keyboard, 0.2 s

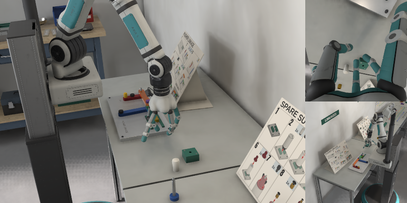R -4 714 1277, 1 100 0, 93 -1 -37, 38, tips 0 -27 146, 111 -36 131, 16 22 147, -16 22 146, -112 -36 129. Base. Camera 803, -3 42 91, 100 7 0

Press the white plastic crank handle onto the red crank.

> d10 r1 s44 q1
